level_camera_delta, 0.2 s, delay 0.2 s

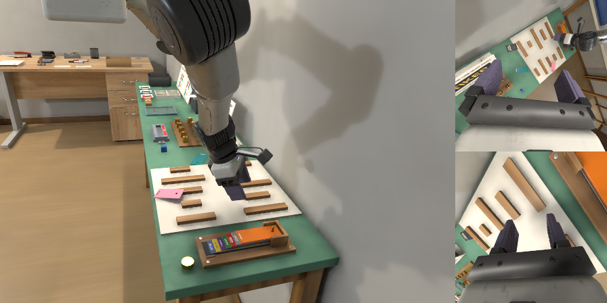R 56 404 659, 41 90 13, -23 24 -95, 52. L -29 93 1047, 45 74 -50, -44 -30 -84, 94. Base. Camera 465, 3 42 91, 100 -6 0

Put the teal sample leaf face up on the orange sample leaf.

R462498597515552521500 L500500500
